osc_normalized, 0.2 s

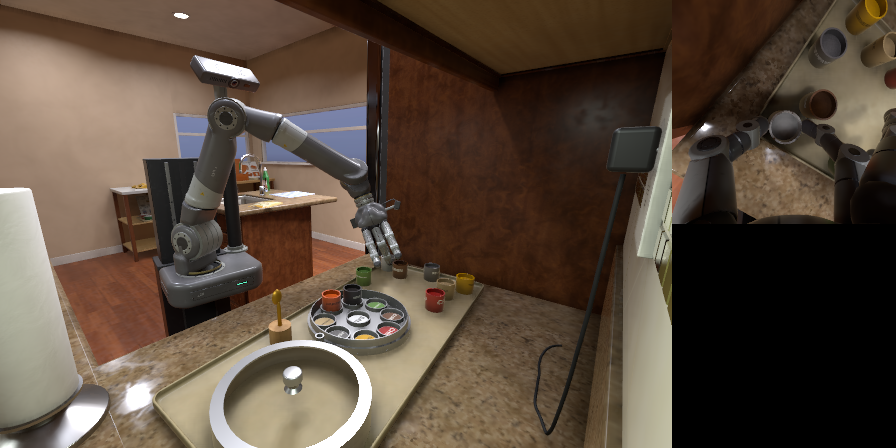R 449 461 47, 41 16 -90, 69 -69 19, 42, tips 0 -33 176, 30 125 156, 0 32 178, -30 124 157. Camera 1065 -210 371, -77 59 -24, 61 79 -1

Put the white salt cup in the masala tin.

[0.000, 0.000, -0.007, 0.000, 0.000, 0.000, 0.65, 0.000, 0.007, -0.002, 0.000, -0.007, 0.009, 0.000, -0.008, -0.004, 0.000, -0.007, 0.005]
